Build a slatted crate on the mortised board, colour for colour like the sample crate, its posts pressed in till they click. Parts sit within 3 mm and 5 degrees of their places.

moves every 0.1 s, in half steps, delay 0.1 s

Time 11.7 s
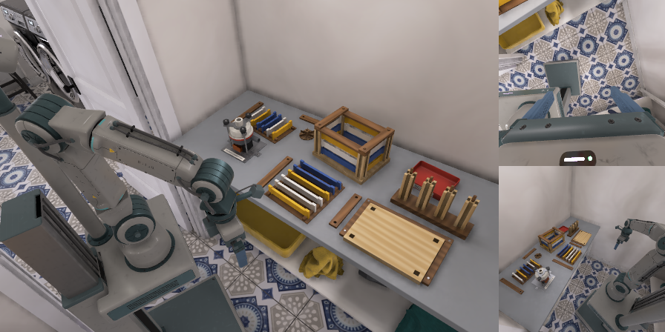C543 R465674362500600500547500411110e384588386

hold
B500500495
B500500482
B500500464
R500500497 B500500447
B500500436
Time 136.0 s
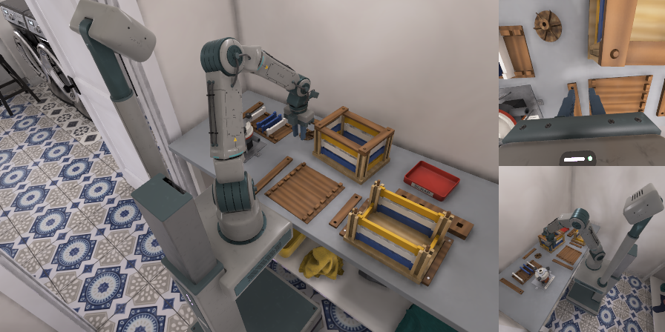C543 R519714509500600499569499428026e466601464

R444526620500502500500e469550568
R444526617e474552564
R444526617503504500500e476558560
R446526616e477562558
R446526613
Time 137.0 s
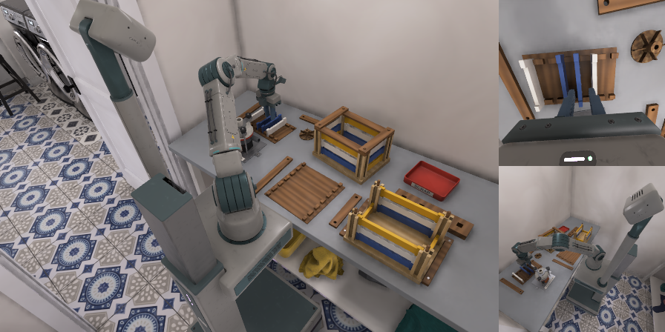C543 R492727563500600499567499425026e455630493

hold
hold
R508510506
R514520509501502501500
R511536506
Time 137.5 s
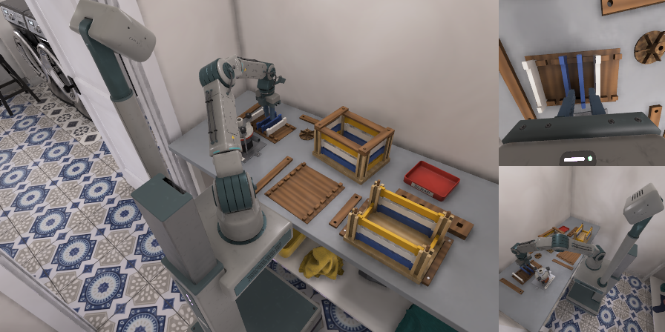C543 R493728564500600500567500425026e456631494

R504542502
R500542500
R500534500
R500520500
hold
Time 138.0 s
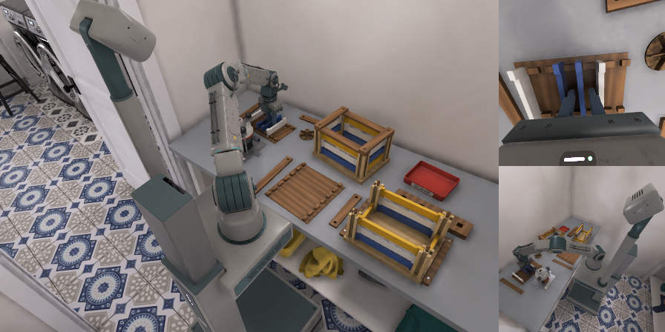C543 R494738565500600500566500425026e457636497

hold
R500500500501500499474
hold
R499498499500500500500
hold
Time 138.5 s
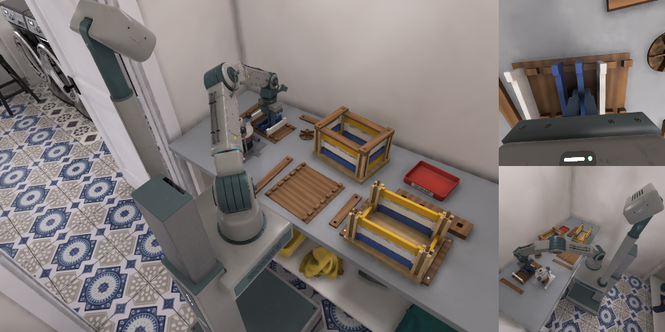C543 R494739565500600501566500425009e457636498

R501500499
hold
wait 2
R500480500
R501456499
R508420488e493460474
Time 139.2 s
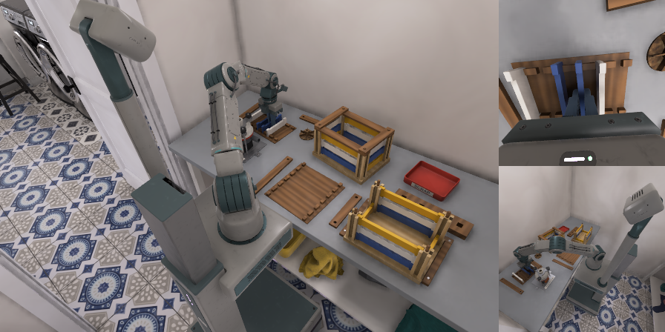C543 R494737565500600500566500425009e457636497

R516394473e492442461
R525380456500498500500
R534382442
R544392429
R550406415
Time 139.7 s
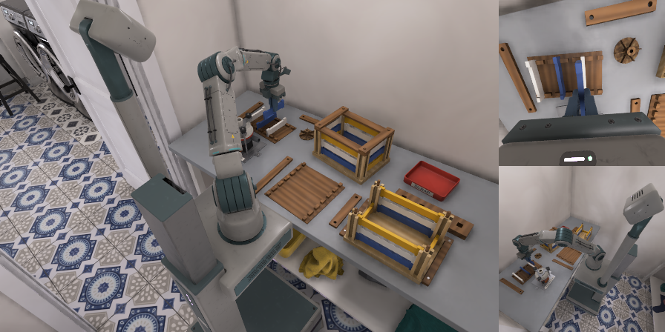C543 R499711557500600501567501425009e457620486

R558430403499498499500
R564454392e518444433
R569472385499498501500e520452436
R569482382499498501500e525458438
R570486381e527462438
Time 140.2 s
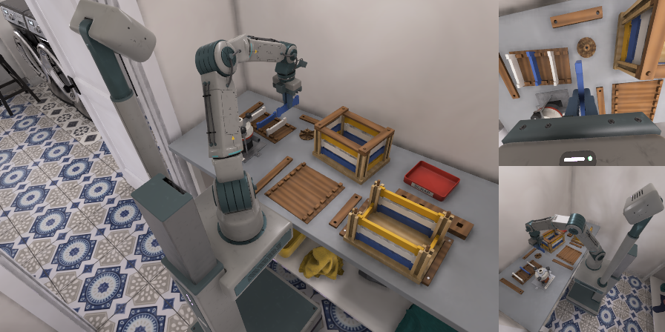C543 R514695531500600501568501426009e462604468

R570488381499498499500e527466441
R570490381e527472443
R571494382499498499500e527478449
R569498382e528482453
R569498382500498500500e528486459
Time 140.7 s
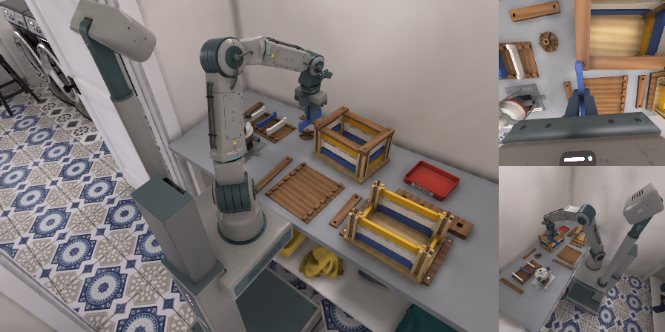C543 R533692500500600501569500427009e469595452

R570498381
R570498381500498500500
R570500381497498500500
R570500381497498500500
R569498382
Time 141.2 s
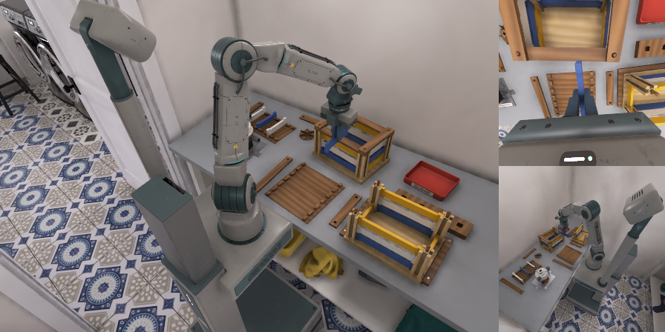C543 R551692469500600501570501429009e477593443

R569498382500498500500
R569498382e551514503
R572500382499498499500
R570500383499498499500
R570500381
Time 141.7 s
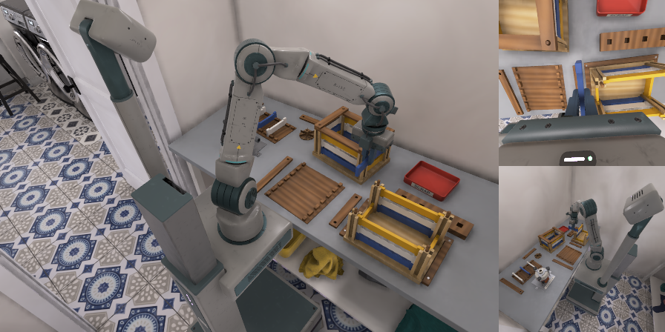C543 R569691438500600501571501430009e490595442

R570500381500498500500
R569500382
R569498382499498499500e584536473
R569498382e583542466
R567500386499498499500e582546456
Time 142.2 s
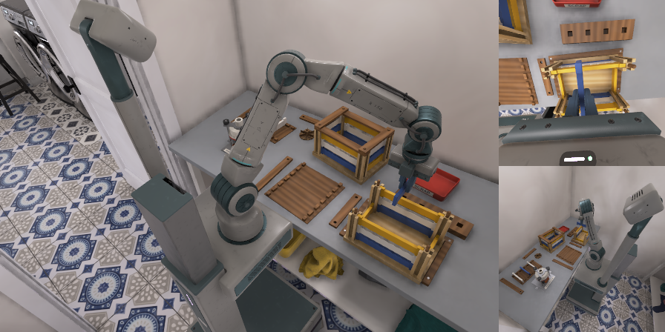C543 R588691407500600501573501431009e511603437

R562502393e575546449
R547500418e555536456
R530500446e534524469
R513498478e516512485
R505498493500498500500e504504496
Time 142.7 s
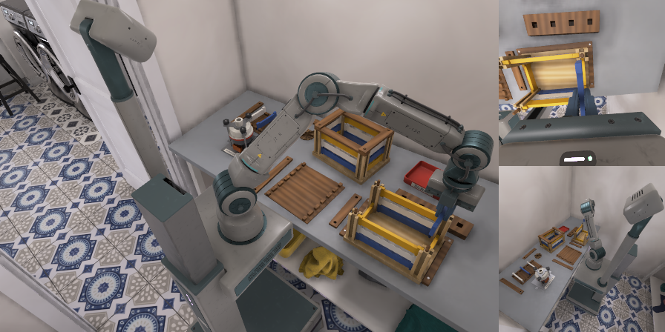C543 R602691383500600500573500432009e528613426

R500500500
R499500501500500500500
R499506501501500499500
R500528500505500493500
R500554500508500490500
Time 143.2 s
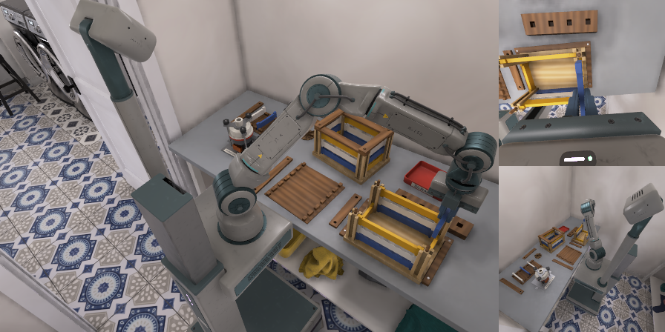C543 R602692383500600501574500432009e528614425

R500560500506500492500
R500550503504500496500
R497532500
R497518497499500501500
R497516497494500505500
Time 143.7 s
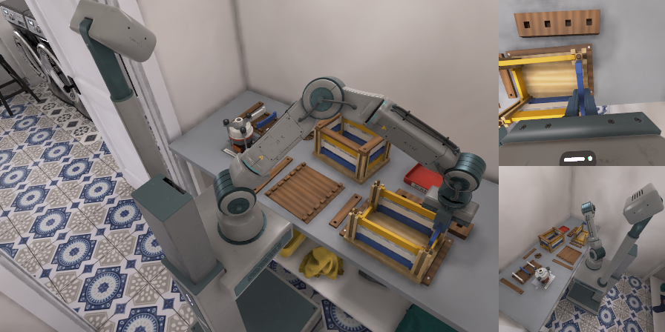C543 R602704383505600505574500432009e530615423

R501526501491500508500
R501544501493500507500
R501560501e523528511
R500568500e525530507
R500570500
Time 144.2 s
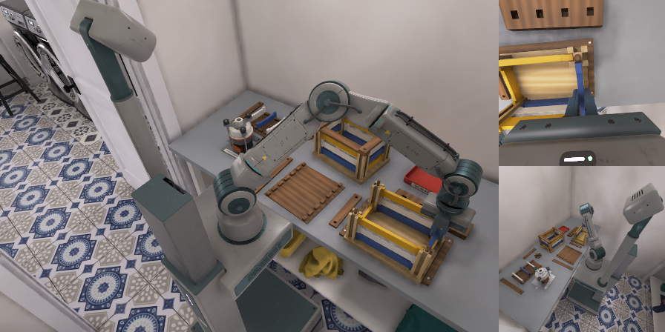C543 R602713382501600500574500433009e534620426

R500554500
R500534500
hold
R500504500
hold
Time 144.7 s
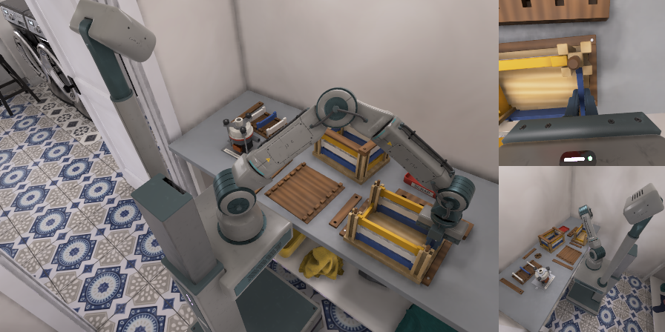C543 R602725382501600500574499432009e538625426

hold
R500502500499500501517
R500498500
R500482500
R500456500
R499422501
R499392501
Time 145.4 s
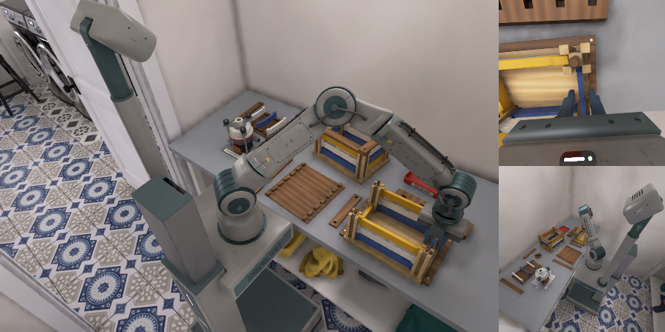C543 R602721382500600500574499432026e537623426

R494374508e457454506
R486376520e453454513
R467408556e439450531
R447446588e424446544
R433478611500502500500e415450549
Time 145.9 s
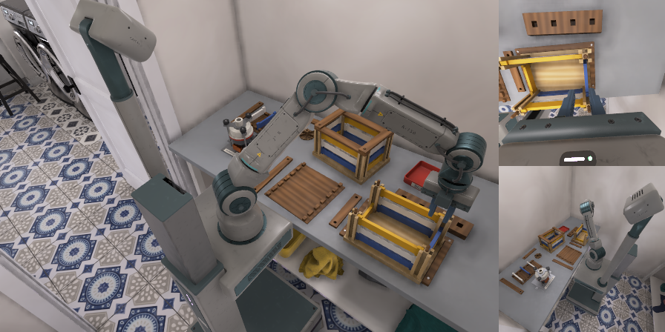C543 R599693388501600500574499432026e524611429

R432494615e414454545
R431500615501502501500e417460537
R431500615501502501500e418464528
R430502617
R431502618500502500500
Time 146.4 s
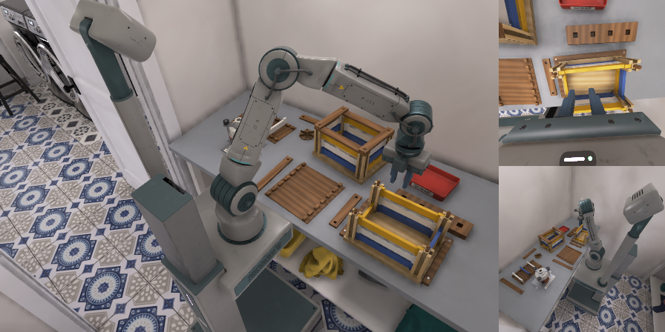C543 R581690417501600500573499431026e502599440

R431502615
R431502615501502501500
R431504615501502501500e444488507
R433504617
R431506618501502501500
